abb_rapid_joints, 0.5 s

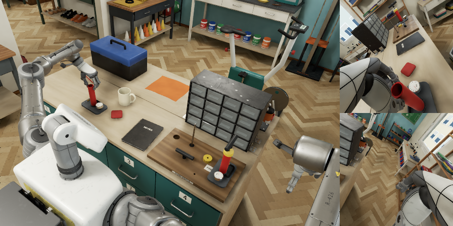R joints 51 125 -42 95 -72 65 -161, 463 -578 364, 0 0 -100, 93 -36 0, 104, tips 9 -10 133, 25 112 135, 7 113 135, -11 113 131. L joints 79 79 -81 53 140 -83 -84, 637 578 151, 2 0 -100, -31 95 -1, 24, tips 15 -30 133, 25 -74 134, 6 -67 133, -11 -47 60. Torso joints 708. Base. Camera -200 -466 1026, 67 39 -64, 54 -84 6
T_ROB_R: MoveAbsJ [50.5,125.1,-41.6,94.9,-71.7,65.4,-161.3], vmax, fine, tool0;
T_ROB_R: g_MoveTo 103.7;
T_ROB_R: Set_thumb [8.8,-10.0,133.1];
T_ROB_R: Set_index [24.9,112.3,134.9];
T_ROB_R: Set_middle [6.5,112.7,135.3];
T_ROB_R: Set_ring [-11.4,113.1,131.3];
T_ROB_L: MoveAbsJ [79.5,78.7,-80.9,53.0,140.2,-83.3,-84.0], vmax, fine, tool0;
T_ROB_L: g_MoveTo 24.2;
T_ROB_L: Set_thumb [15.3,-30.4,133.0];
T_ROB_L: Set_index [25.0,-74.1,134.5];
T_ROB_L: Set_middle [5.5,-67.5,132.9];
T_ROB_L: Set_ring [-10.7,-47.1,60.1];
Set_torso [707.8];
Set_base [0.0,0.0,0.0];

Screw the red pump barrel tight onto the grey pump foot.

T_ROB_R: MoveAbsJ [50.5,125.0,-41.5,94.8,-71.7,65.5,-161.3], vmax, fine, tool0;
T_ROB_L: MoveAbsJ [79.1,77.2,-80.6,51.3,139.9,-86.1,-86.2], vmax, fine, tool0;
T_ROB_L: g_MoveTo 9.6;
T_ROB_L: Set_thumb [19.3,-64.4,119.0];
T_ROB_L: Set_index [23.5,-57.7,129.6];
T_ROB_L: Set_middle [6.4,-55.3,127.7];
T_ROB_L: Set_ring [-10.7,-47.1,60.2];
Set_base [0.0,-0.1,0.0];
